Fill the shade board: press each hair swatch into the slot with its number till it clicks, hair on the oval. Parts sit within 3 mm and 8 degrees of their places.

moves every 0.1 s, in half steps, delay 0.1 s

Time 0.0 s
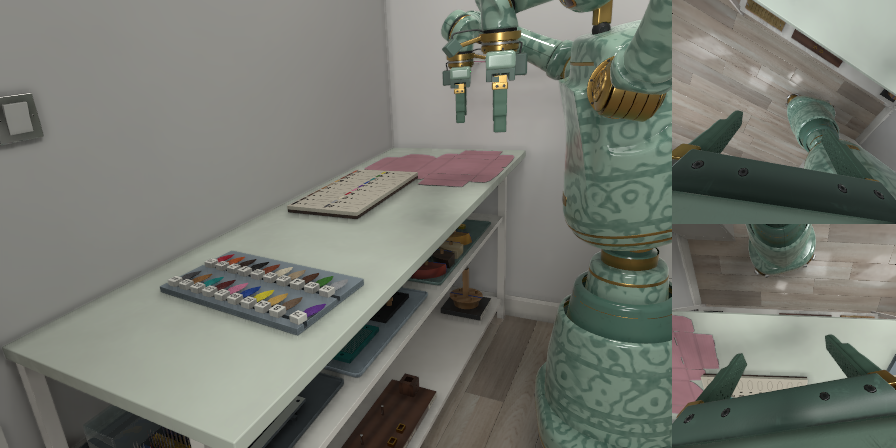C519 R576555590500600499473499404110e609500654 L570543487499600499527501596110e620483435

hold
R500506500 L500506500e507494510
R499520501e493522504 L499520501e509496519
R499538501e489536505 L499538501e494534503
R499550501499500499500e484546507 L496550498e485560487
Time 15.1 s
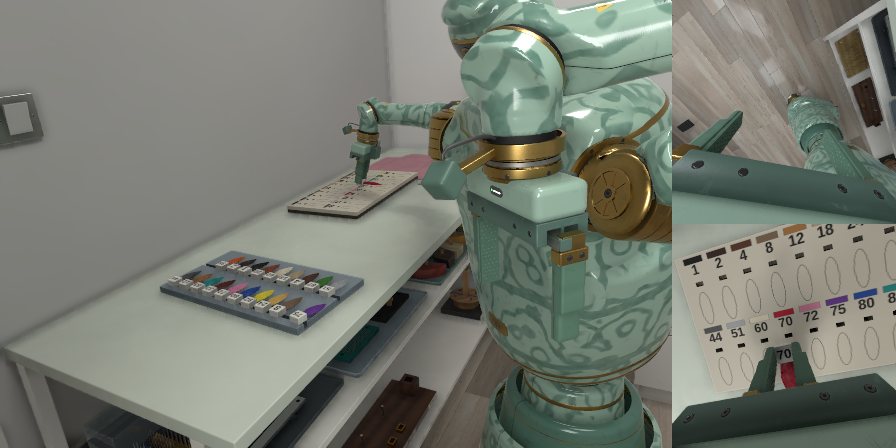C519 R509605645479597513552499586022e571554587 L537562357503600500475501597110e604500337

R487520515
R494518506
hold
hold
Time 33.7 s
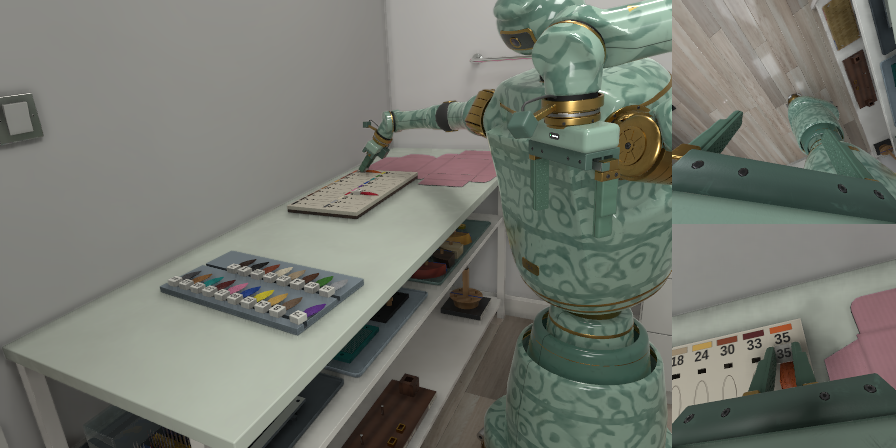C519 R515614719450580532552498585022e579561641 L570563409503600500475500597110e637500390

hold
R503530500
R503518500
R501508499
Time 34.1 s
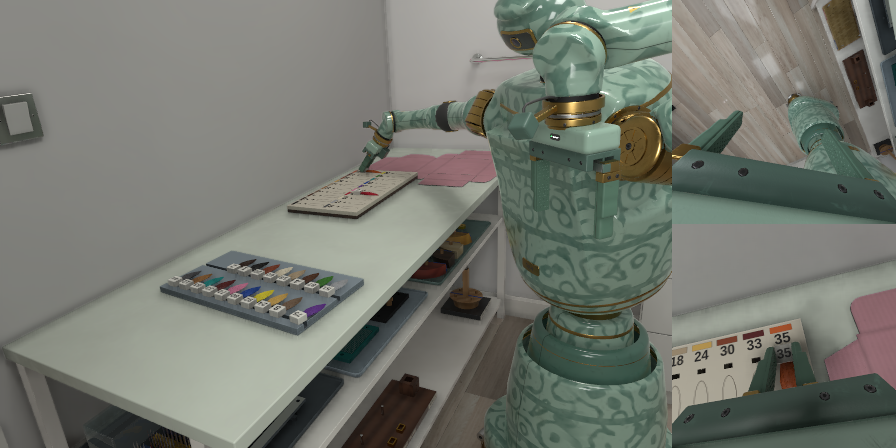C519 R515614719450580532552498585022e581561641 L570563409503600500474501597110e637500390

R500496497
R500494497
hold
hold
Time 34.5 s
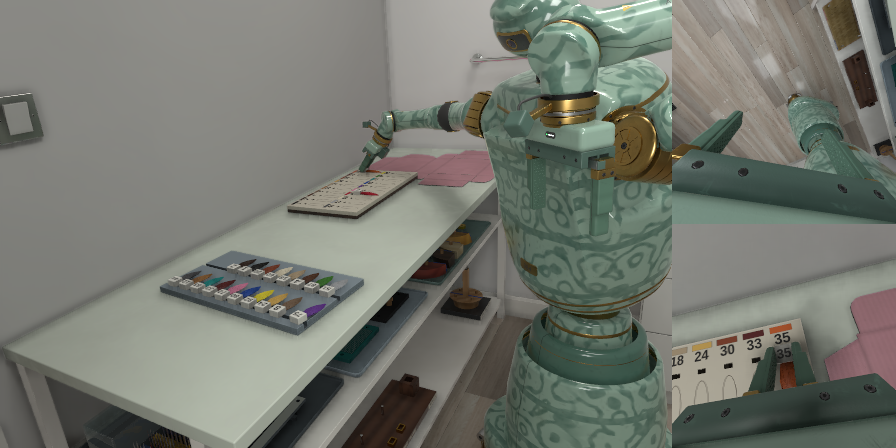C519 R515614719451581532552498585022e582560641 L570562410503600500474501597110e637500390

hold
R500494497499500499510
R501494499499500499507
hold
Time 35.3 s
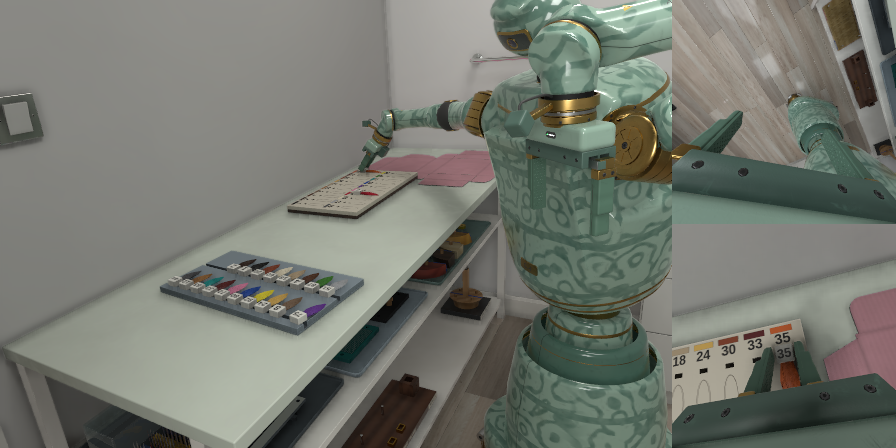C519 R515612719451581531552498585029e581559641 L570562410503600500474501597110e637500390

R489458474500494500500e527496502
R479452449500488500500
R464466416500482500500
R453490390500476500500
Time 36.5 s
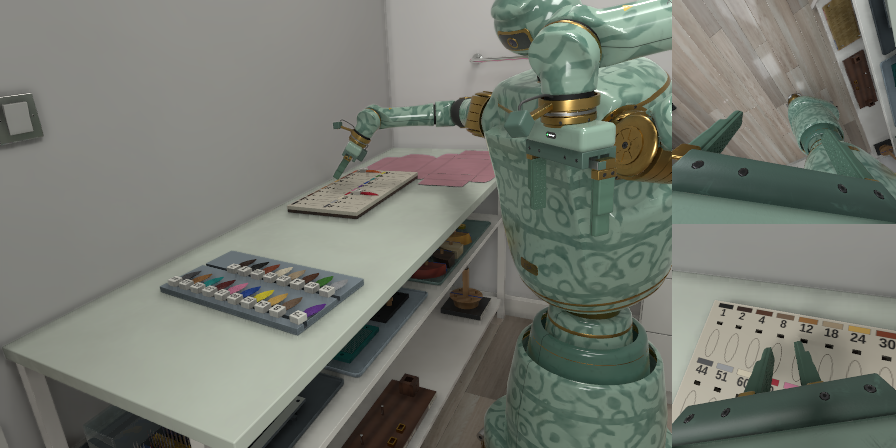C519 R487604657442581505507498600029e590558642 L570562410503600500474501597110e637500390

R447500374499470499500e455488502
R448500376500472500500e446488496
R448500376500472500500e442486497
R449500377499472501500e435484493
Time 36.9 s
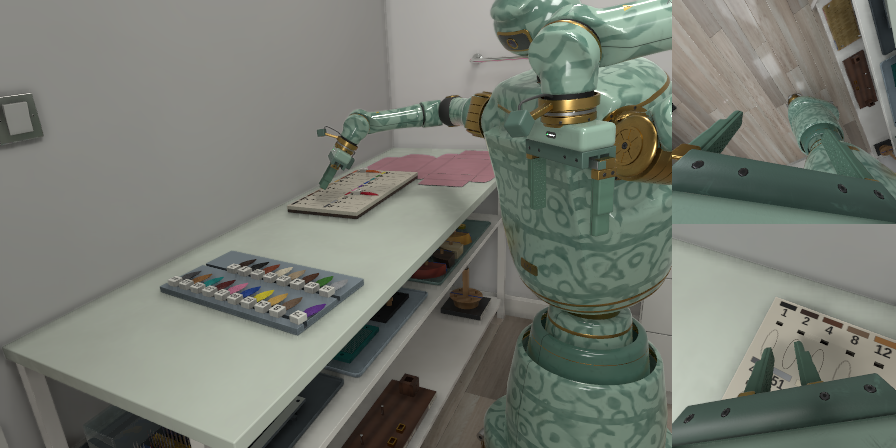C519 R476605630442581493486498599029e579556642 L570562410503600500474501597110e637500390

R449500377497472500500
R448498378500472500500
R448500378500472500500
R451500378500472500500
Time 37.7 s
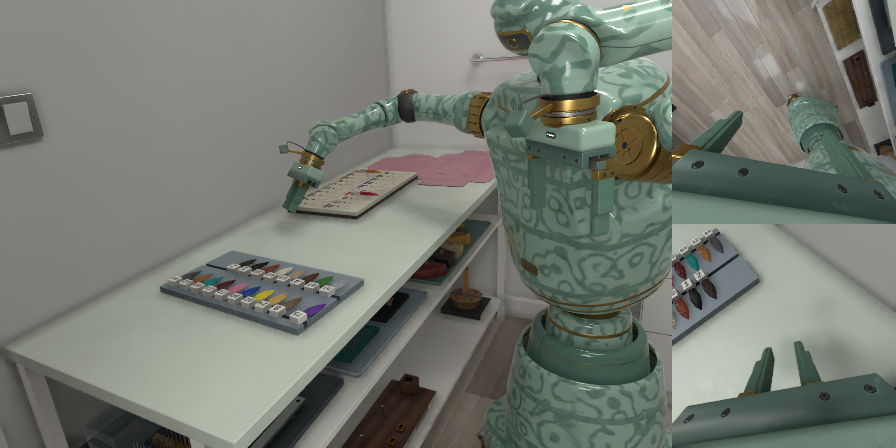C519 R454606578451582470447499585029e543547628 L570562410503600500474501597110e637500390

R449498380500472500500e417484430
R452498380500472500500
R452498380499472501500
R451498378499472501500
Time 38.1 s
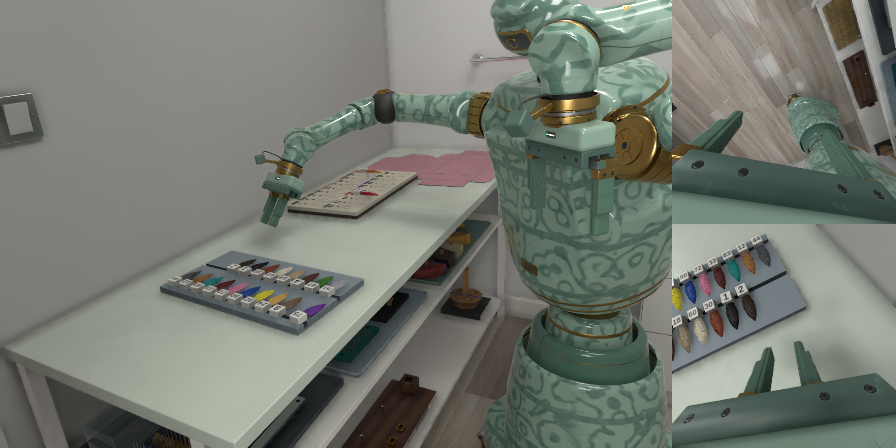C519 R443606552458582460431500572029e526545612 L570562410503600500474501597110e637500390

R453498387499474501500
R457498400499476501500
R469498427500484500500
R481498457500490500500
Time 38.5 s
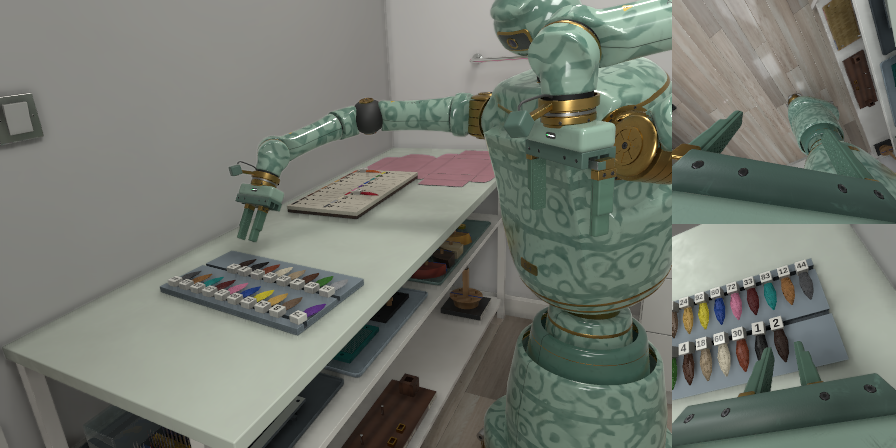C519 R434606531466582454420501560029e515548592 L570562410503600500474501597110e637500390

R491496481
hold
hold
hold
hold
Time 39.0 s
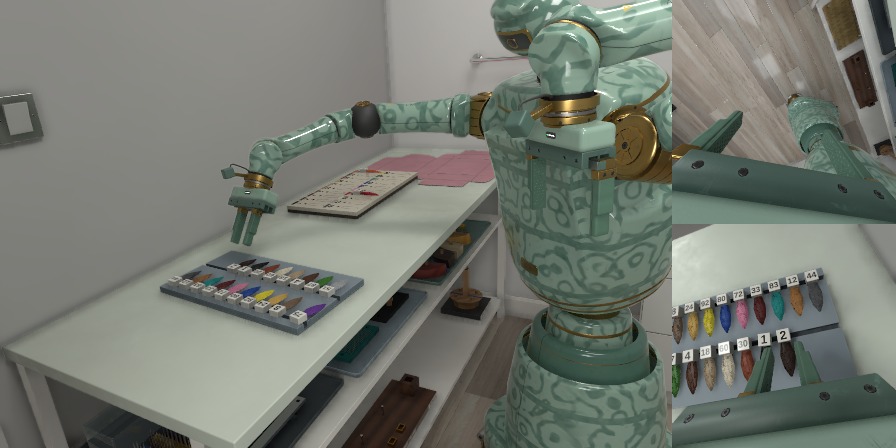C519 R433606528467582453419501558029e514549589 L570562410503600500474501597110e637500390

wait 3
R493506490501500501471
R486512477
R480522461
R474528455499500501500
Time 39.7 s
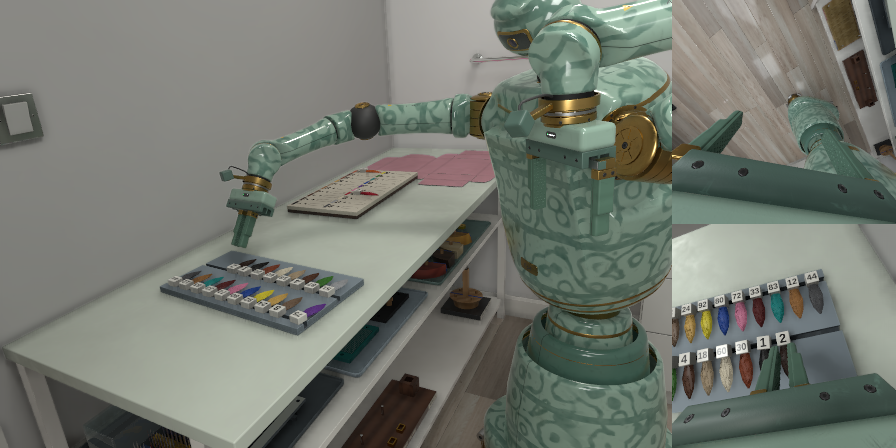C519 R431608525466582453419500558000e512551583 L570562410503600500474501597110e637500390

R482532467
R492528486
R496520498
R499512501
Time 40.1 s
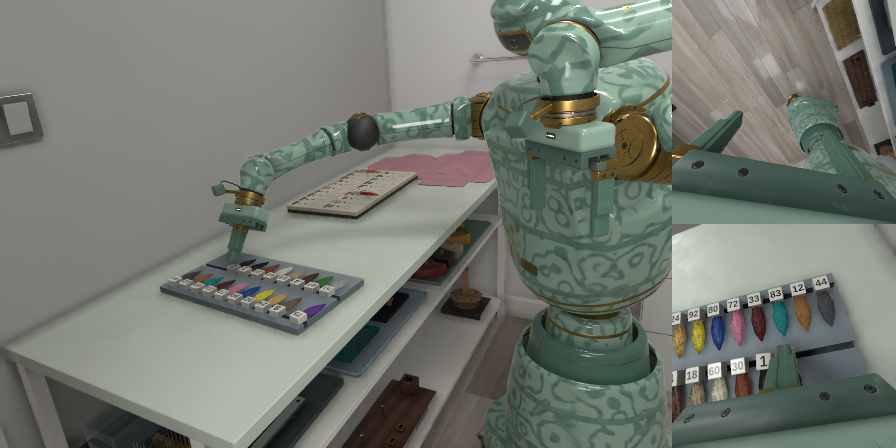C519 R428615520466581453419500558000e510556576 L570562410503600500474501597110e637500390

R497504503
R494502506
R494492506
R497484503
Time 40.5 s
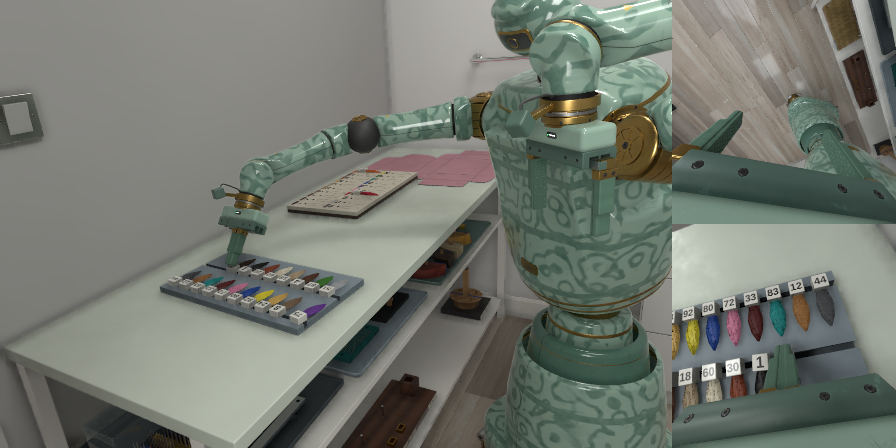C519 R427615520466581453418500558000e510556575 L570562410503600500474501597110e637500390

R500484500
hold
R501498501
hold
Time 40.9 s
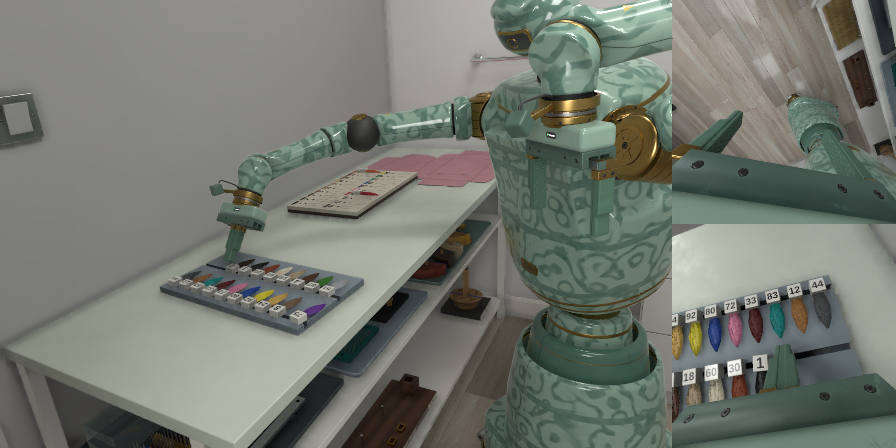C519 R427613520466581453419500558000e510555575 L570562410503600500474501597110e637500390

R501498501500500500529
R507494507
R512490516
R519486529
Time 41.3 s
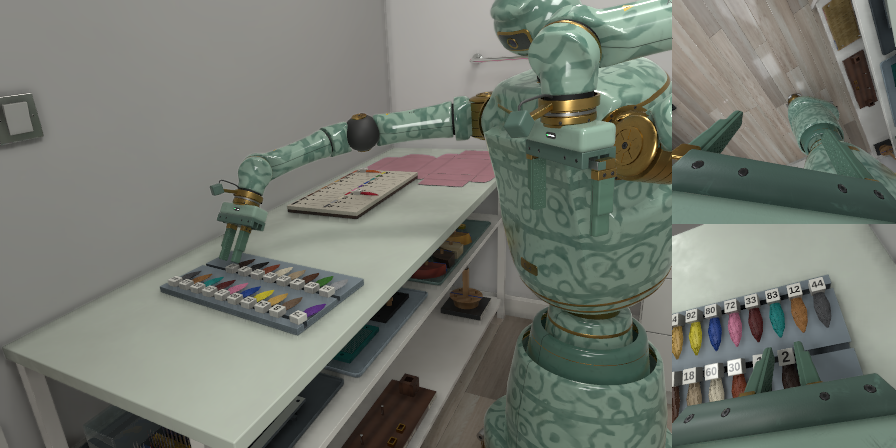C519 R427613522466581453419500558029e511554579 L570562410503600500474501597110e637500390

R525482537
R522482532500498500500
R516488520
R510494510
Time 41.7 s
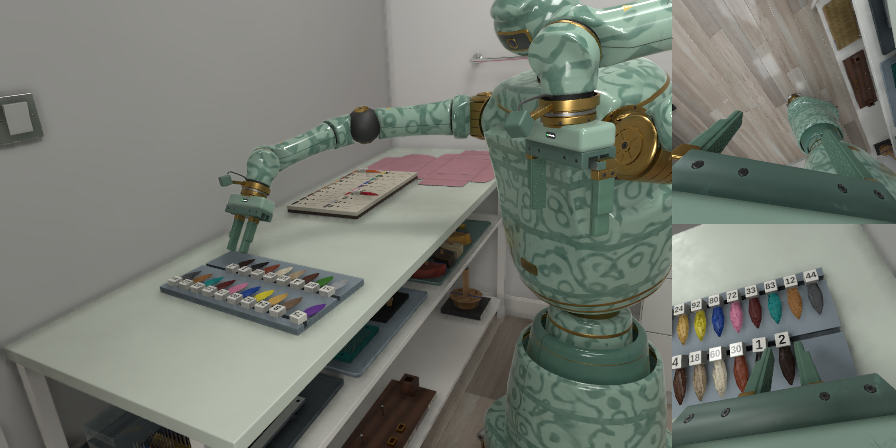C519 R432609528466581453418499557029e513551588 L570562410503600500474501597110e637500390

hold
hold
hold
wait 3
R493500490
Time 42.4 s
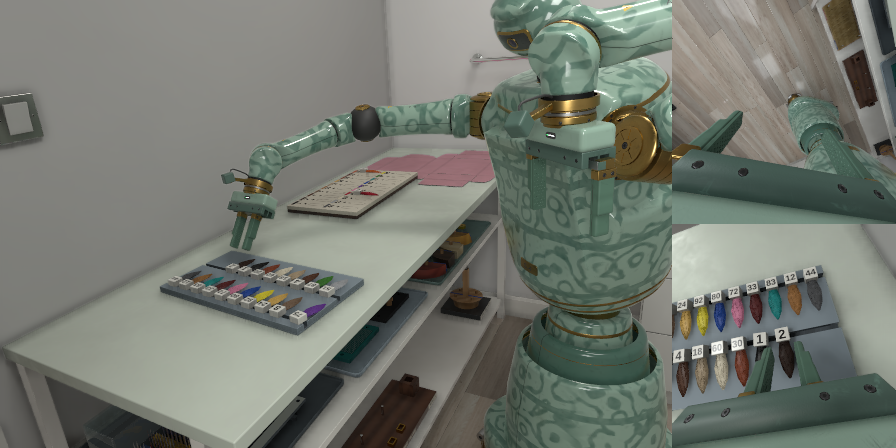C519 R432609529466581452418500557029e513551589 L570562410503600500474501597110e637500390

R486502477
R478510465500502500500
R474518461
R482526473
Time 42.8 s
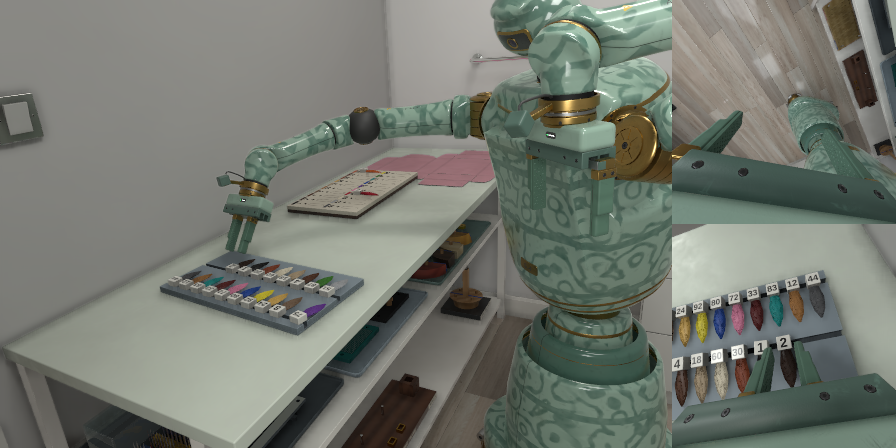C519 R429611524466581453418500558029e511553579 L570562410503600500474501597110e637500390

R495528489
R500526500
R501520501
R500510500
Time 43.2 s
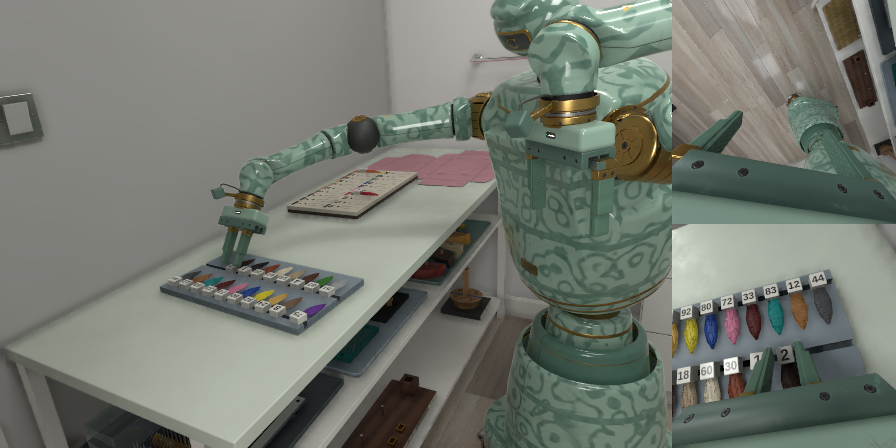C519 R427617521466581453419500558029e511557576 L570562410503600500474501597110e637500390

R500502500
hold
hold
R501500501500500500471
hold
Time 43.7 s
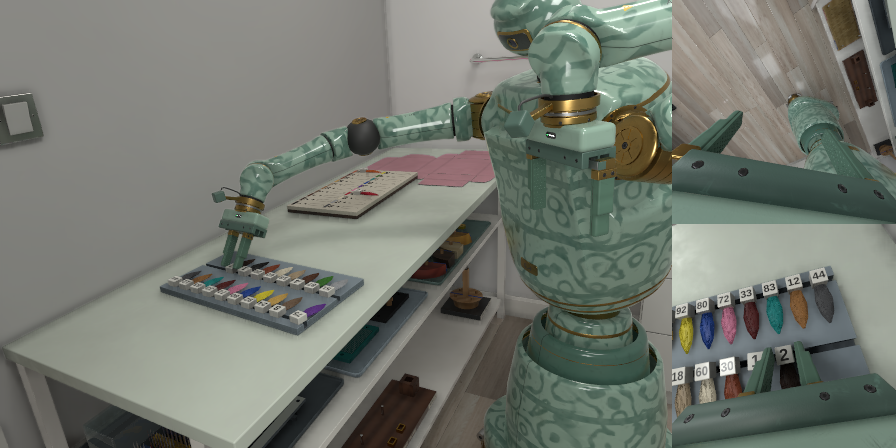C519 R427618521466581453419500558029e511557576 L570562410503600500474501597110e637500390

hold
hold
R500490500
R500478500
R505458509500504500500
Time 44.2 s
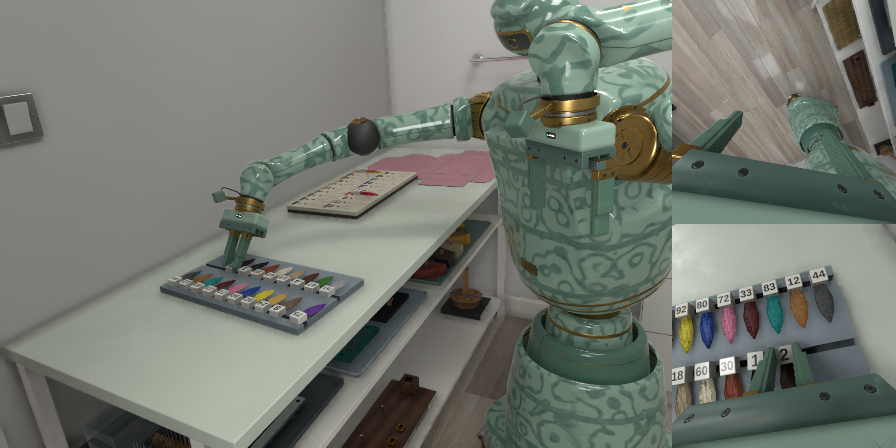C519 R427617521466581453419500558022e511556576 L570562410503600500474501597110e637500390

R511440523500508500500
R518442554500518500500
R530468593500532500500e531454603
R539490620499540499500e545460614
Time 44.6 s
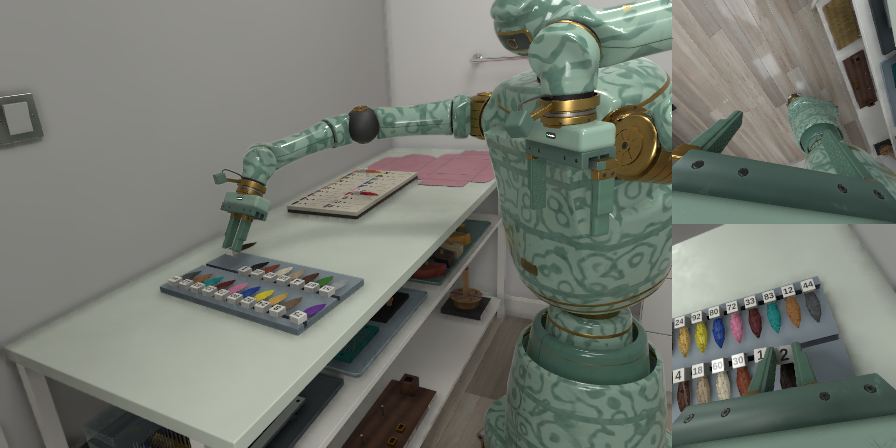C519 R429606529461581457425499566023e514547591 L570562410503600500474501597110e637500390

R543498627499544499500
R543498627500544497500
R542496626501544499500
R542498628501544499500
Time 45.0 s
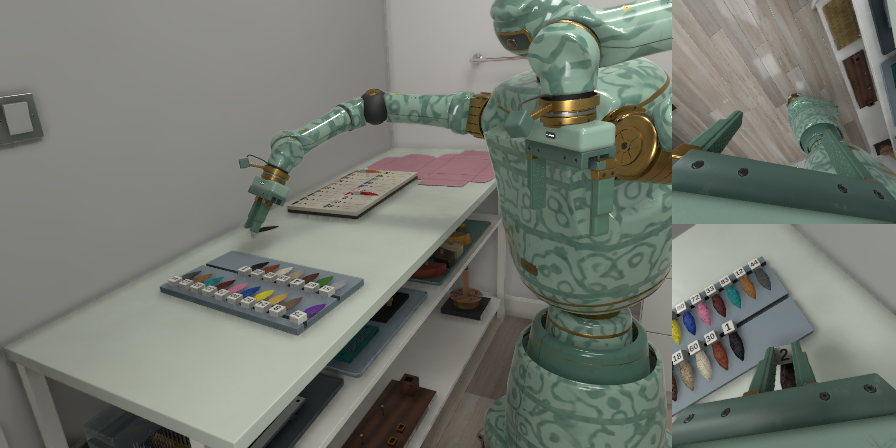C519 R438605555450581470449500586022e527542612 L570562410503600500474501597110e637500390

R542498628500544500500
R543498630499546499500
R542496628501546499500
R543496630501544499500
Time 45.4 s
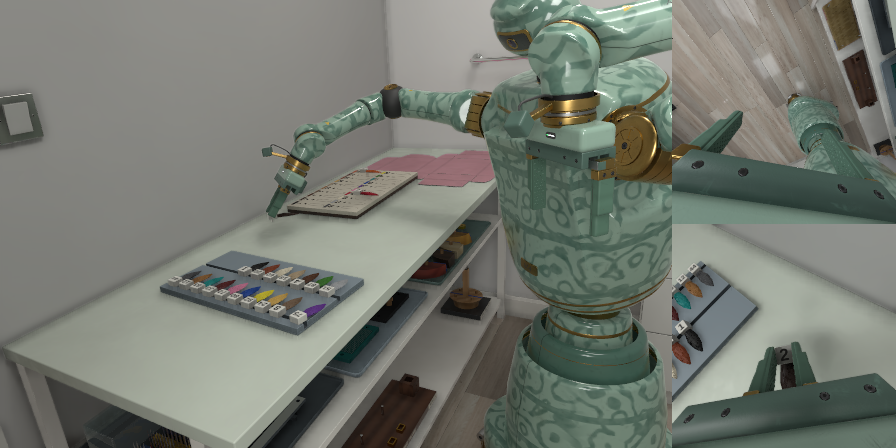C519 R447604582443581487479501598022e541544627 L570562410503600500474501597110e637500390

R543496630501544499500
R545498628501544499500
R545496628501546499500
R546496630500546500500
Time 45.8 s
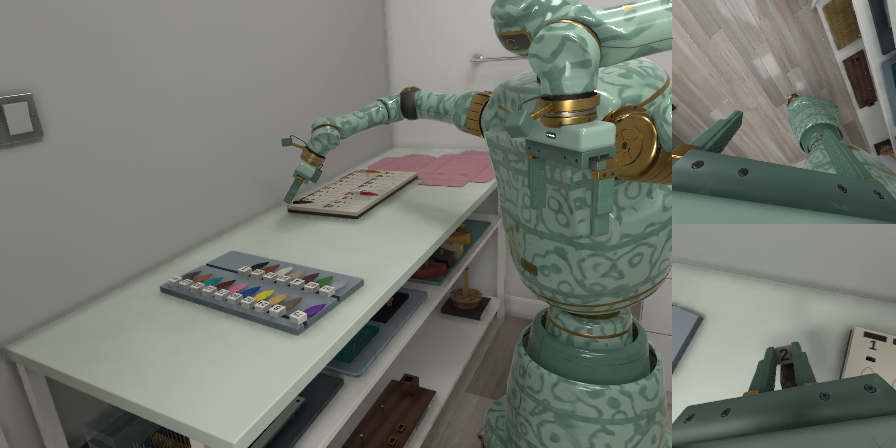C519 R457604609442581506511500599022e556549635 L570562410503600500474501597110e637500390

R546496630501546499500
R545500626501544499500
R541504616501540499500
R532512589501530499500
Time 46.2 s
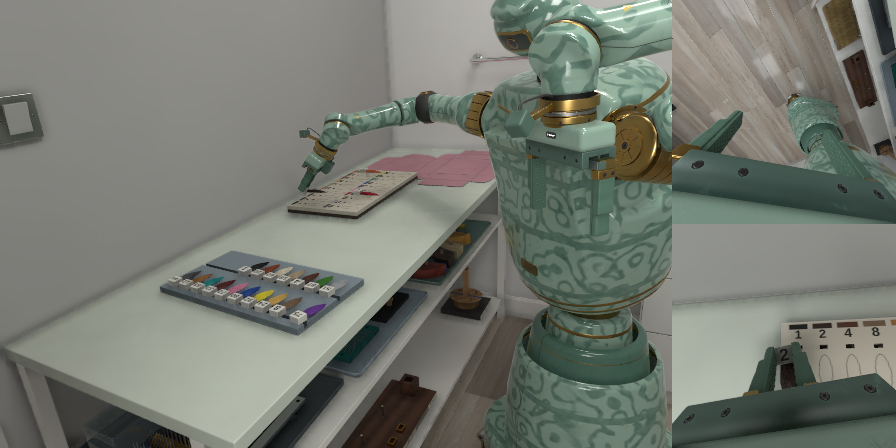C519 R466603635447581524542500591022e566552639 L570562410503600500474501597110e637500390

R517520550500518500500
R508522520
hold
hold
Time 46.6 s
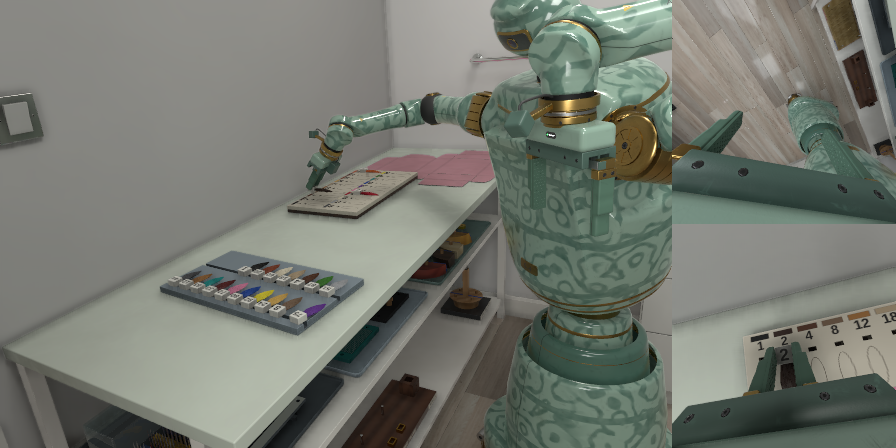C519 R470607645450581530552500586022e568553640 L570562410503600500474501597110e637500390

hold
hold
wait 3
R496508498501500499500 Le500506494
R492516500503500497500
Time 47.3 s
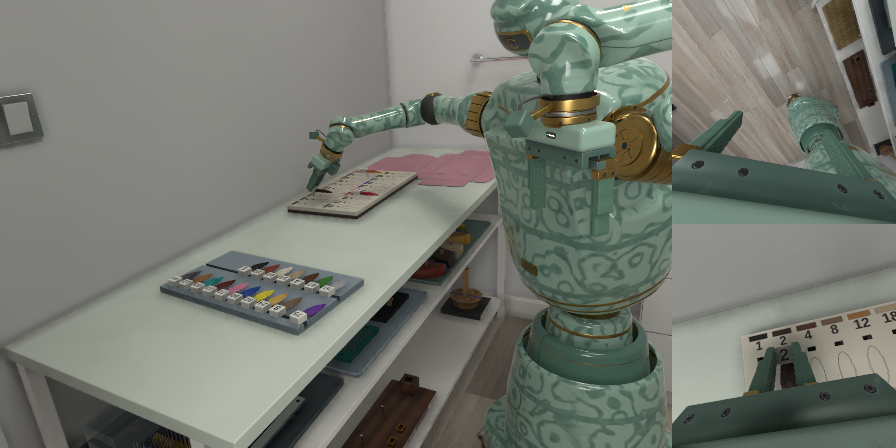C519 R470608644450581530551500586022e567553640 L570562410503600500475501597110e637500390

R492518500
R499516501
R501514501
R500512500501500501500
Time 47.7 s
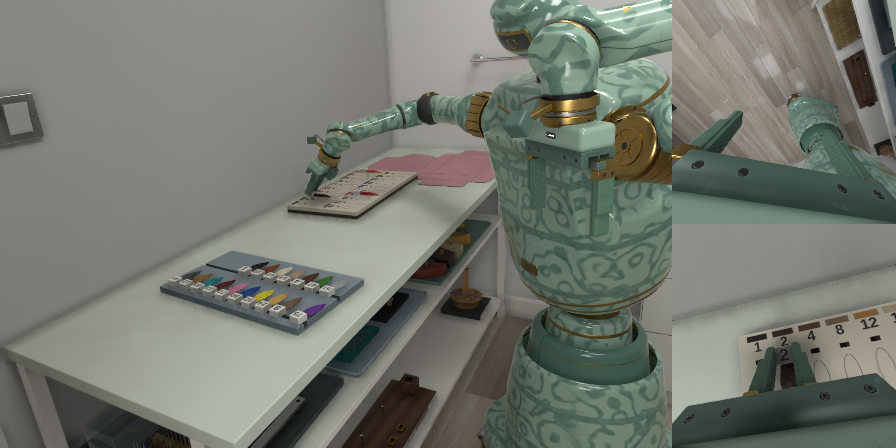C519 R469611645451582531551498586022e565553639 L570562410503600500475501597110e637500389

R500516500
R500526500
R499538501
R499534501
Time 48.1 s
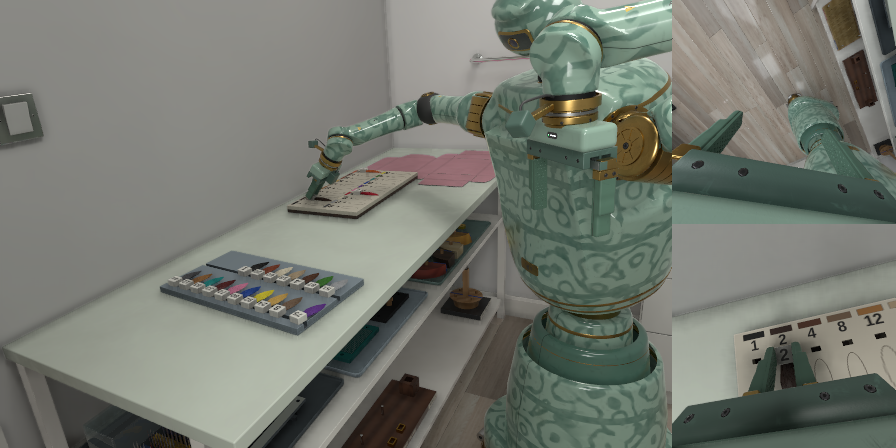C519 R469614644451581532552498586022e565552639 L570562410503600500475501597110e637500389

R499536501
hold
hold
hold
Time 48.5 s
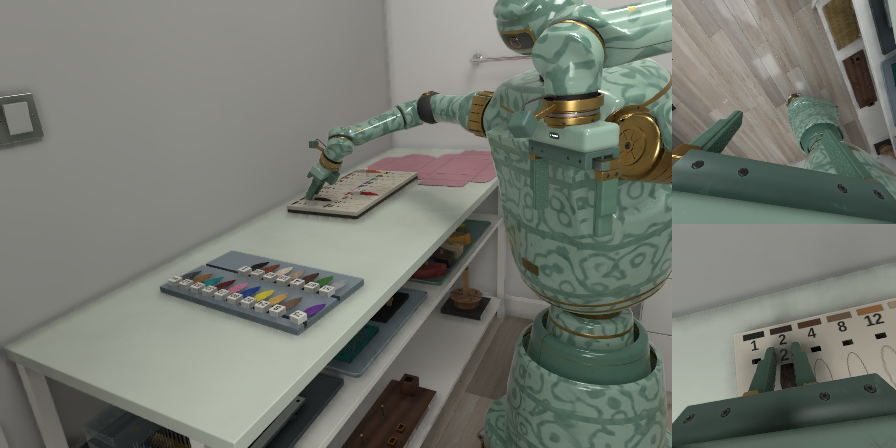C519 R469614644450580532552498586022e565552639 L570562409503600500475501597110e636500389

R499526501
R500516500
R500504500
R500496500
R499494499
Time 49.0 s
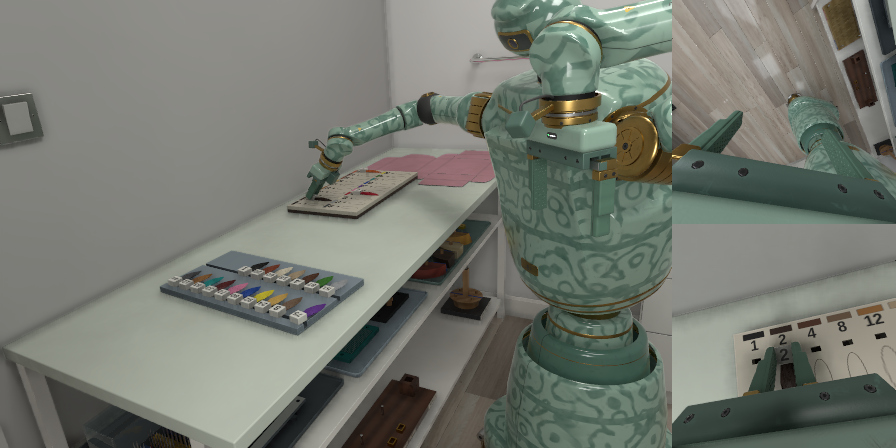C519 R469614644450581532552498586022e565553639 L570562410503600500474501597110e637501389

hold
hold
hold
R499492499499500499510
R499492499499500499508
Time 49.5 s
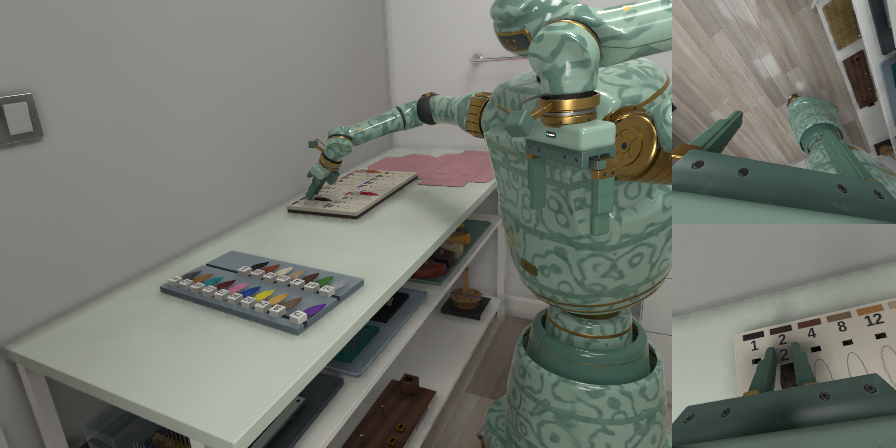C519 R469614644450581531552498586027e565553639 L570562410503600500474501597110e637500389

R501494499
hold
R501500501 L500500500
R500488500
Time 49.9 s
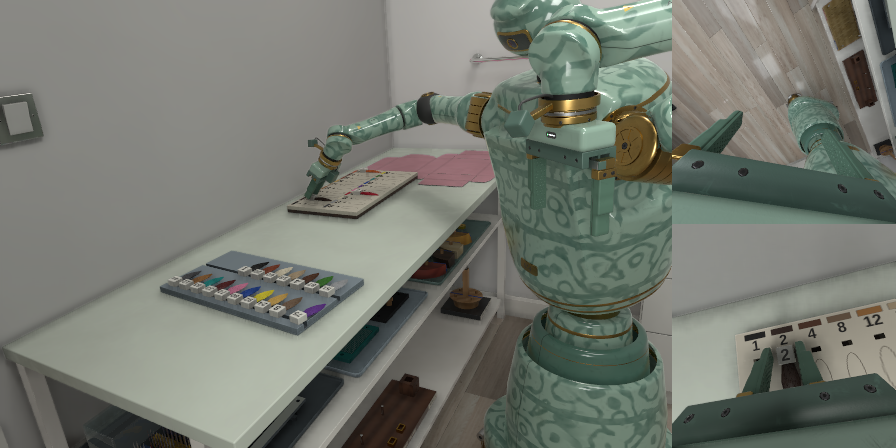C519 R469613644451581531552498586032e565552639 L570562410503600500474501597110e637500389

R500472497500498500500
R496456482501492499500
R491448459501486499500
R481466422499476499500
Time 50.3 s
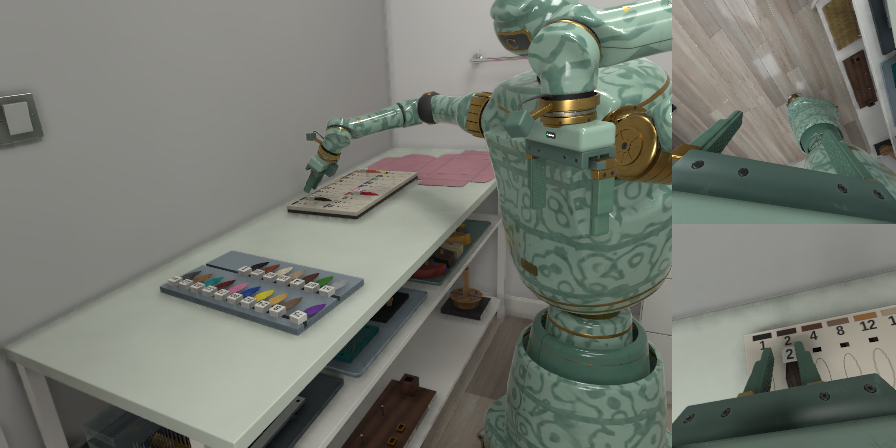C519 R468605640450581529547498588030e565552639 L570562410503600500474501597110e637500389

R472490392499466499500
R469504378500460497500
R471506376500458497500
R472504378497458497500
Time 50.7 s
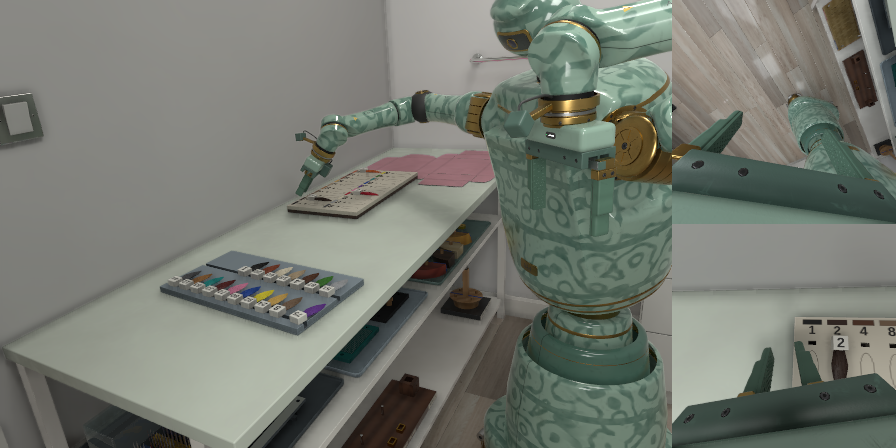C519 R461604616446583514522497598030e557550636 L570562410503600500474501597110e637500389

R471502376497458497500e443478474
R471502376499460496500e437476466
R471498379500460497500
R473502379500458497500
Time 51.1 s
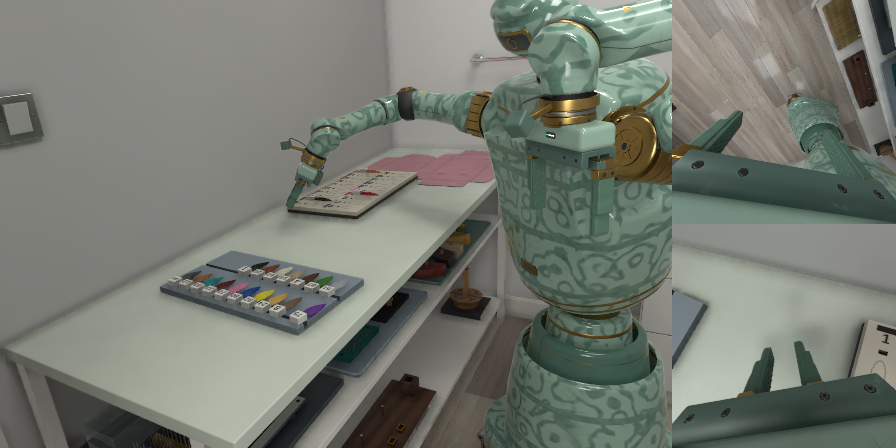C519 R455605590446584497492498600030e545546629 L570562410503600500474501597110e637501389

R475502378500458497500
R473502376500458497500
R473502376500458497500
R472500378499460496500e438490432
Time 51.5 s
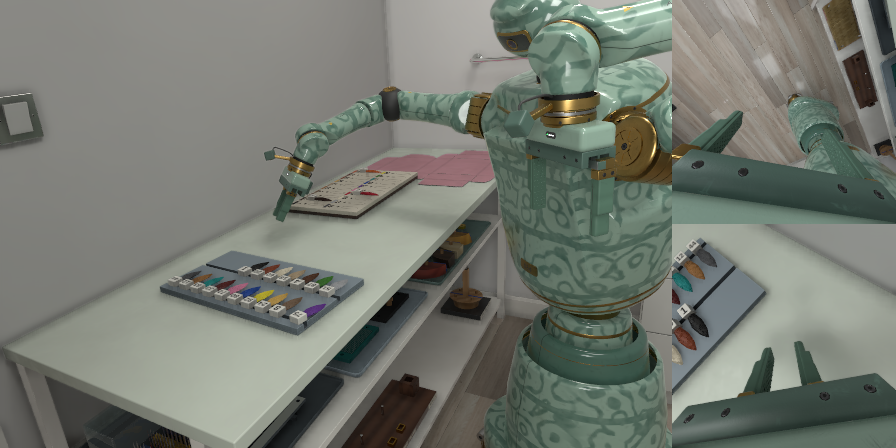C519 R449606563452586482462498592030e531544618 L570562410503600500474501597110e637501389

R473500379500460497500e440492425
R475500378500460497500e441502418
R478502381500460497500e447508415
R477500389501462499500e454508414
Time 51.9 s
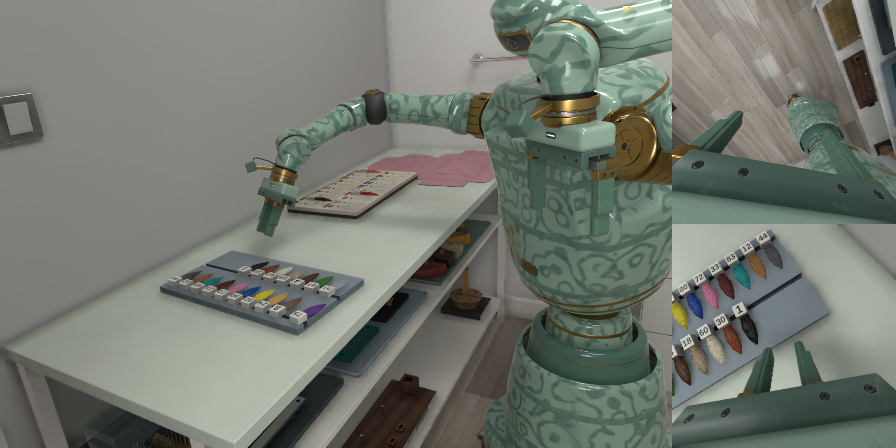C519 R444607537462587469437499577030e519544600 L570562410503600500474501597110e637501389

R480498406501466499500e464508418
R486498430500476500500
R493498457500486500500
R498500483500494500500
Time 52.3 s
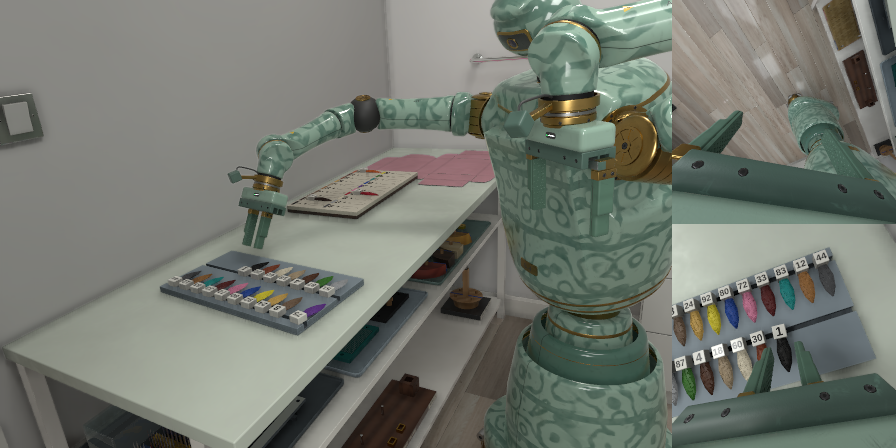C519 R440607522469588464423500564030e513545587 L570562410503600500474501597110e637500389

hold
R500498500
hold
hold
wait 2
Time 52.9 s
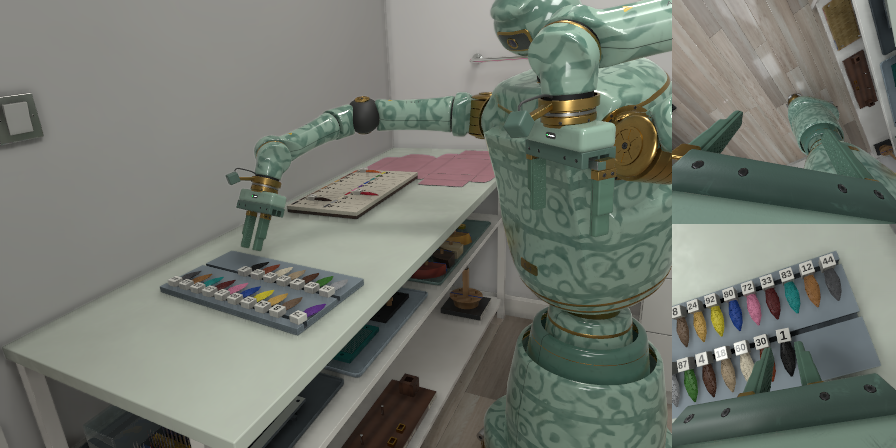C519 R440607521469588463423500564030e513545586 L570562410503600500474501597110e637500389

R493504493
R486512483
R479522473500498500500
R477530470
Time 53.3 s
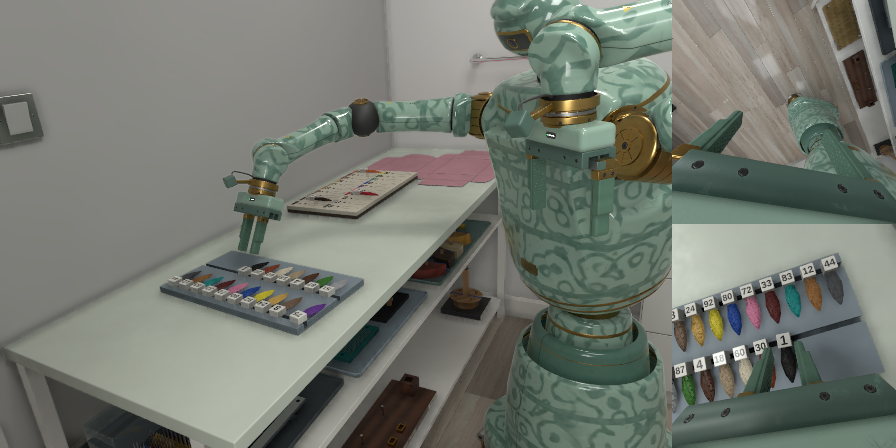C519 R437610518470588463423500563030e511548581 L570562410503600500474501597110e637500389

R484534480
R493532493
R500526500499500501500
R501520501
